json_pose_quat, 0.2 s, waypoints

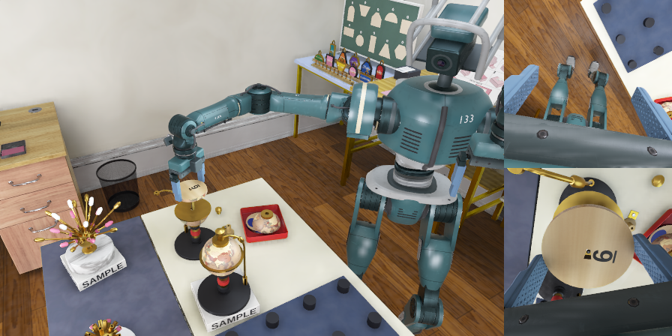R 326 -683 1019, 0 0 -100, -97 26 0, 101. L 479 44 1256, 0 0 -100, 0 -100 0, 110. Base. Camera 1189 -229 1723, -80 -24 -55, -28 96 -1
{"right": {"position": [0.326, -0.683, 1.019], "rotation": [0.000, -0.610, 0.792, 0.002], "gripper": 0.101}, "left": {"position": [0.479, 0.044, 1.256], "rotation": [0.000, 1.000, 0.000, 0.000], "gripper": 0.110}, "base": [0.000, 0.000, 0.000]}

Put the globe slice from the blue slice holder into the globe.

{"right": {"position": [0.326, -0.683, 1.014], "gripper": 0.095}}
